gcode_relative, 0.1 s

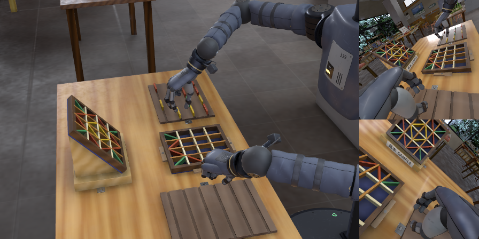R 557 -234 69, 0 0 -100, 100 8 0, 24, tips 15 27 124, 24 66 126, 7 67 126, -10 40 66, -22 39 59. L 541 203 93, -1 -34 -94, -58 77 -27, 24, tips 15 -27 124, 24 -66 125, 6 -66 126, -10 -40 66, -21 -39 60. Base. Camera 832 1222 929, -16 -84 -53, -98 20 -3

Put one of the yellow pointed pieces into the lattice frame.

T1 G91 G1 X-0.6 Y-16.5 Z-3.2 A0.2 B0.0 C-2.5 S24.2
T2 G91 G1 X0.0 Y0.0 Z0.0 A0.0 B0.0 C0.0 S23.7
